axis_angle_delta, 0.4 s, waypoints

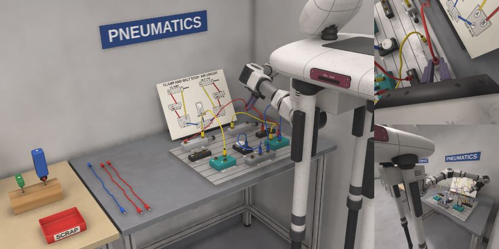R 819 -201 136, 15 57 -80, 97 -25 1, 14. Base. Camera -708 1072 892, 79 -47 -39, -53 -85 -6

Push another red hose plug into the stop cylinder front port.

position: -1.1 0.7 -3.5; rotation: 0.96 -0.24 -0.16 8.5; gripper: 0.0
base: 0.0 0.0 0.0
